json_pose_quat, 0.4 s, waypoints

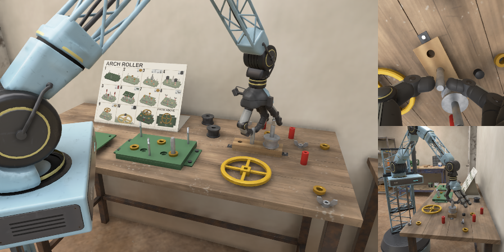R 719 296 71, 0 0 -100, 91 43 0, 18, tips 0 -22 158, 30 124 157, 0 19 160, -30 124 157. Base. Camera 244 -537 510, 24 88 -40, 96 -27 -1
{"arm": {"position": [0.719, 0.296, 0.071], "rotation": [0.001, 0.536, 0.844, 0.002], "gripper": 0.018, "thumb": [0.000, -0.022, 0.158], "index": [0.030, 0.124, 0.157], "middle": [0.000, 0.019, 0.160], "ring": [-0.030, 0.124, 0.157]}, "base": [0.000, 0.000, 0.000]}

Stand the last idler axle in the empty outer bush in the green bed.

{"arm": {"gripper": 0.000, "thumb": [0.000, -0.017, 0.155], "index": [0.030, 0.120, 0.161], "middle": [0.000, 0.009, 0.156], "ring": [-0.030, 0.119, 0.161]}}
